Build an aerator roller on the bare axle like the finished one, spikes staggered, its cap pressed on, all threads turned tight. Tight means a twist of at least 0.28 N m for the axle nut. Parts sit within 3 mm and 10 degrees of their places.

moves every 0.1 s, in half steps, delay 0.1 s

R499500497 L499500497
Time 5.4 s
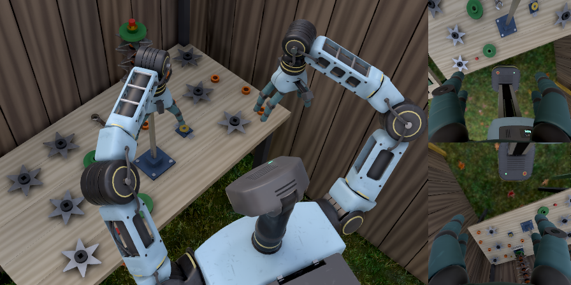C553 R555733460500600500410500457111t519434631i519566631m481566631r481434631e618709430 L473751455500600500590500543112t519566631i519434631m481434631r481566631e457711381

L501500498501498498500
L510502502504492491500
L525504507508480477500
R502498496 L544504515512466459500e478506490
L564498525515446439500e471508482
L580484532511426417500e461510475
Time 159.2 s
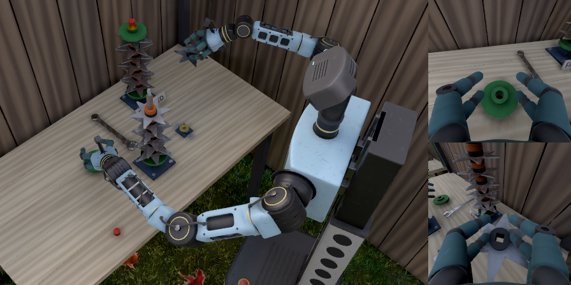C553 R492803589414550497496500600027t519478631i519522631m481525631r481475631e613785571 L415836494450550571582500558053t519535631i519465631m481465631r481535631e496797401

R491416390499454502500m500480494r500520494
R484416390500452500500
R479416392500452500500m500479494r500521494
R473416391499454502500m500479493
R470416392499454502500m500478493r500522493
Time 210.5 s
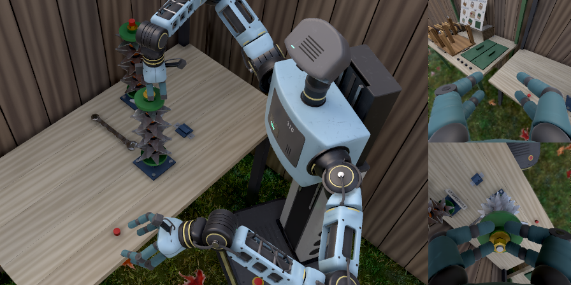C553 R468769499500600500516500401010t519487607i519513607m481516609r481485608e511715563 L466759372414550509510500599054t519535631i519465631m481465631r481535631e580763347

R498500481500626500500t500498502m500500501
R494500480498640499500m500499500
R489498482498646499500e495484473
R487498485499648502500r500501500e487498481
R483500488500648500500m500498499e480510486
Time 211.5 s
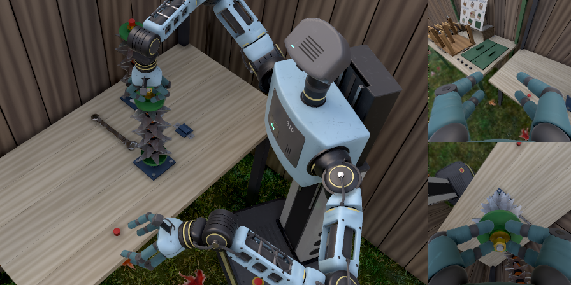C553 R463769494500600500402500522014t519485609i519515609m481517610r481484610e508712556 L466759372414550509510500599054t519535631i519465631m481465631r481535631e580763347

R484500517500648500500e495508502
R486500520500648500500m500497498e502500501
R492500523499648502500m500496498e510492502
R496498523501640503500r500503498
R501498518502600501500
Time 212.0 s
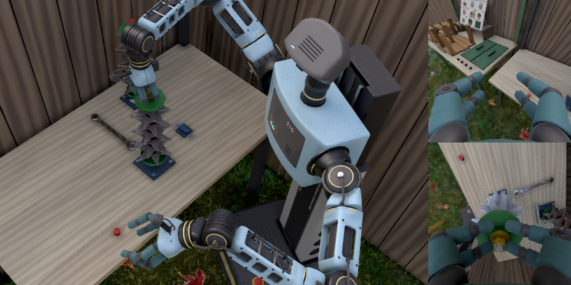C553 R459769497500600500471500596014t519485609i519515609m481516609r481484610e509711556 L466759372414550509510500599054t519535631i519465631m481465631r481535631e580763347

R502498510500556500500
hold
Rm500497498
hold
hold
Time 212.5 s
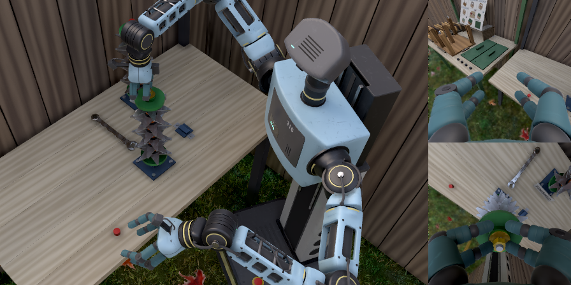C553 R459769499500600500505500600014t519485609i519515609m481516610r481484610e510710556 L466759372414550509510500599054t519535631i519465631m481465631r481535631e580763347

Rt500493500i500507500m500504498r500496498
Rm500505498r500495498
Rm500506498r500495498
Rm500504500r500496500
Rm500502501r500498501
hold
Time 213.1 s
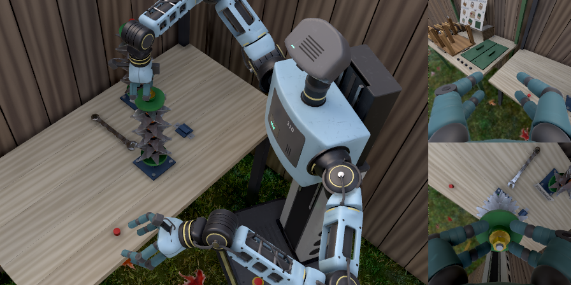C553 R459769499500600500504500600028t519478609i519522609m481522608r481478608e510710556 L466759372414550509510500599054t519535631i519465631m481465631r481535631e580763347

R503500497500476500500
R504500491500432500500
R507500484500392500500
R508500482500368500500
R513500482499360502500
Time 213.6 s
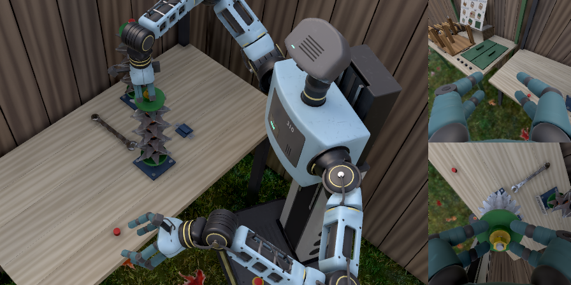C553 R460769497501600500466500594028t519478609i519522609m481522609r481478609e509712556 L466759372414550509510500599054t519535631i519465631m481465631r481535631e580763347

R517500486499358502500
R520498489500358500500
R523498493500358500500
R523498497500358500500e488526512
R524500500498358499500e488528517
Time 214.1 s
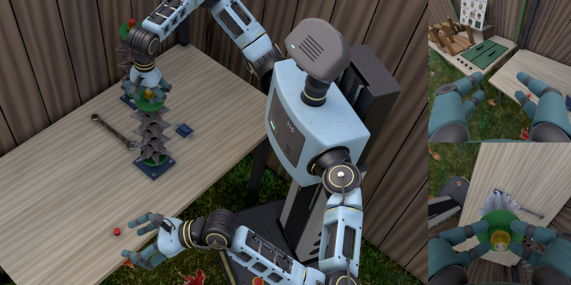C553 R463769494500600500401500510028t519478609i519522609m481522609r481478609e506716558 L466759372414550509510500599054t519535631i519465631m481465631r481535631e580763347

R522500505500358500500e492528518
R522500510501358498500e494526517
R520500514500358500500
R519500517501356498500
R515498520500356500500
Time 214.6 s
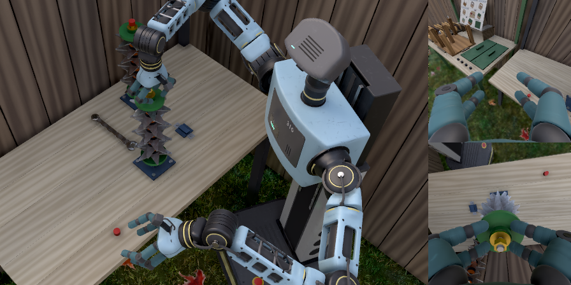C553 R467769495500600500431500428028t519478609i519522609m481522609r481478609e505721561 L466759372414550509510500599054t519535631i519465631m481465631r481535631e580763347

R510498522500356500500
R504500524500358500500
R500500524500358500500e495526515
R496500523502358501500e494524513
R493500521502358501500e494522508
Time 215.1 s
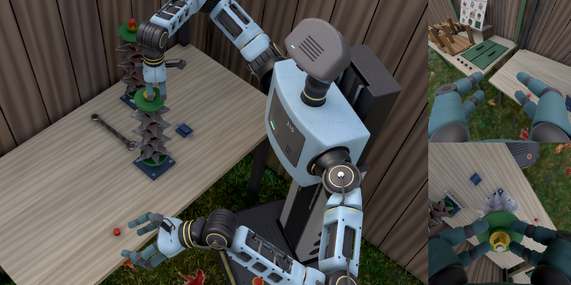C553 R468769500500600499536499407028t519478609i519522609m481522609r481478609e506727566 L466759372414550509510500599054t519535631i519465631m481465631r481535631e580763347

R489500519502356501500e498508504
R484498515500356500500e500502500
R486498511500382500500t500505500i500495500m500495500r500505500
R492498507500426500500
Rt500505500i500495500r500505500
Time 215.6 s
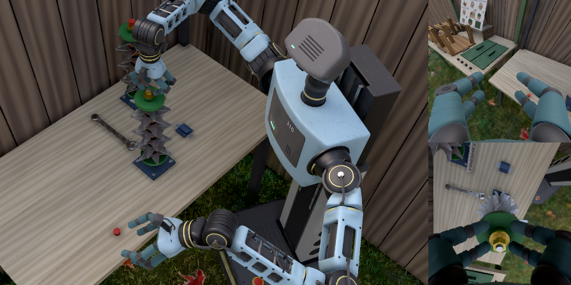C553 R465769503500600500594500465024t519480609i519520609m481520609r481480609e506728567 L466759372414550509510500599054t519535631i519465631m481465631r481535631e580763347

R502500501502488501500t500501499i500498499r500502499
Rt500505497i500493496m500493496r500507496
Rt500502499i500498499m500498499r500502499
R505498498500524500500t500505498i500494497m500494497r500507497
R513498495500570500500t500505497i500492495m500491494r500510494
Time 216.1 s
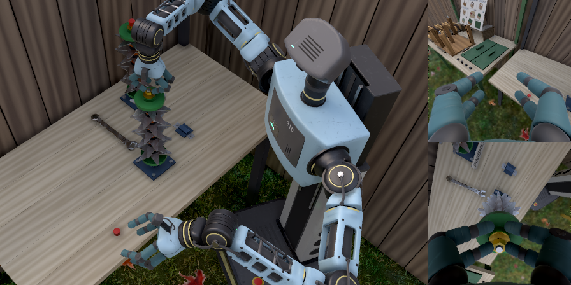C553 R465769503500600500596500471012t519486607i519514607m481515608r481484608e505728567 L466759372414550509510500599054t519535631i519465631m481465631r481535631e580763347

R518498490499610502500t500499501i500502502m500500501r500501501
R519498487499634502500t500497503m500501502
R516498483500644500500e502484492
R514500480500646500500i500503502e499484488
R508500477498648499500
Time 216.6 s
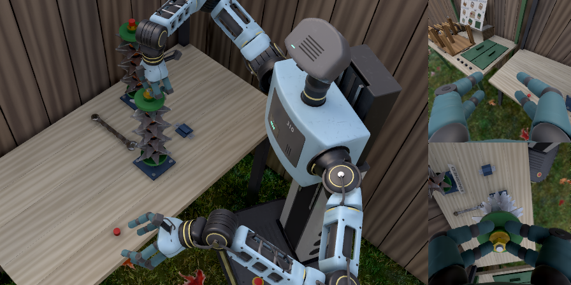C553 R468769501500600500547500412014t519485609i519515608m481516610r481483610e507725566 L466759372414550509510500599054t519535631i519465631m481465631r481535631e580763347

R504500477500648500500r500502500
R499500478500648500500m500499500
R497500479500648500500
R490500482500646500500e500476476
R487500485499646502500m500498499r500502499e500478476
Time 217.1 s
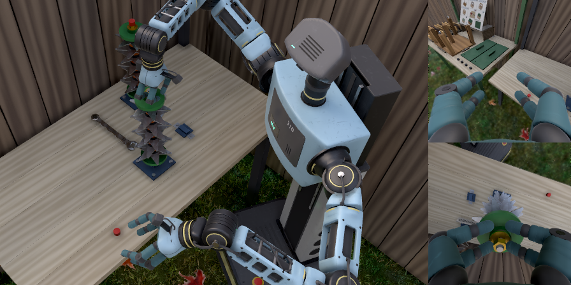C553 R468769496500600501447501415014t519485609i519515609m481517610r481484610e507720562 L466759372414550509510500599054t519535631i519465631m481465631r481535631e580763347

R483500488499646502500e500478476
R481500494499648502500r500502499
R479498497499648502500m500497499
R479498502499648502500r500503499
R479498508499648502500e505482485
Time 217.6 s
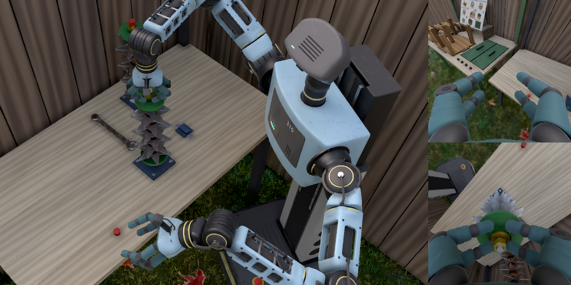C553 R463769494500600501400500504014t519485609i519515609m481517610r481484610e507715557 L466759372414550509510500599054t519535631i519465631m481465631r481535631e580763347

R482500511499648502500m500497498r500503498e501494494
R485500518499648502500m500496498e501496498
R488500521500646500500e499504506
R492500523500646500500m500496498e504502506
R497500525500646500500e510496507
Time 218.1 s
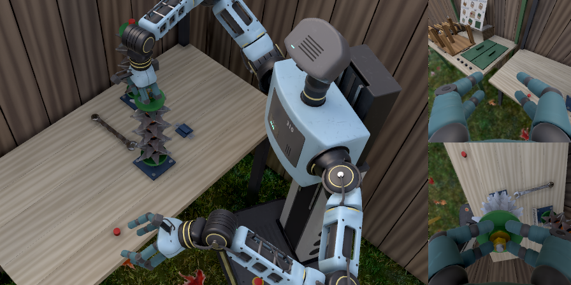C553 R459769496500600500454500589014t519485609i519515609m481516610r481484610e508712556 L466759372414550509510500599054t519535631i519465631m481465631r481535631e580763347

R501498522499622502500
R502498514500578500500m500496498r500503498
hold
Rm500496497
Rr500503497
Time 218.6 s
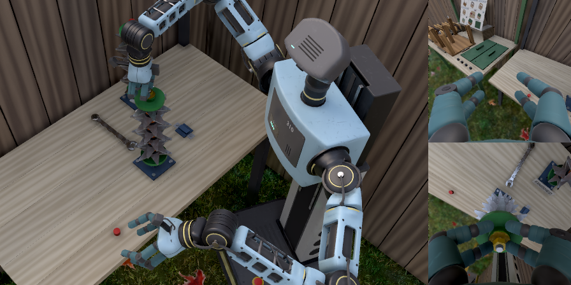C553 R459769499501600500517500599014t519485609i519515609m481516610r481484610e510711557 L466759372414550509510500599054t519535631i519465631m481465631r481535631e580763347

Rr500504497
Rt500494500i500506501m500502498r500498498
R504498500t500493500m500504498r500496498
Ri500506500m500505498r500495498
Rm500505499r500496499
Rm500504501r500497501
